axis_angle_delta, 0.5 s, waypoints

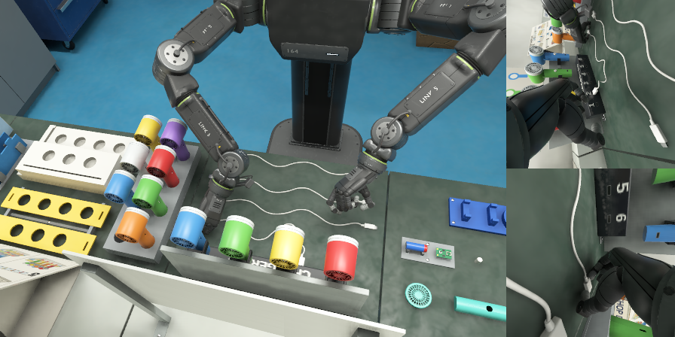R 651 -216 802, 14 -63 -76, 98 21 0, 15, tips 13 13 90, 16 45 92, 5 37 62, -8 33 55, -17 33 50. L 595 162 899, 59 24 -77, -38 93 0, 27, tips 13 -12 91, 13 -67 91, 5 -37 62, -8 -34 56, -18 -33 50. Base. Camera 1002 109 1701, -51 -21 -83, -24 97 -10

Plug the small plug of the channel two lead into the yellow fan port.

right position: -0.1 -0.1 -0.3; rotation: -0.14 0.43 0.89 0.5; gripper: 0.0; thumb: 0.0 1.0 -0.1; index: 0.1 -0.6 -0.4; middle: 0.0 0.0 -0.4; ring: 0.0 0.0 -0.3; little: 0.0 0.0 -0.2
left position: 0.0 0.0 0.0; gripper: 2.7; thumb: 0.0 0.0 0.0; index: 0.0 -0.1 0.0; middle: 0.0 0.0 0.0; ring: 0.0 0.0 -0.1; little: 0.0 0.0 0.0
base: 0.0 0.0 0.0
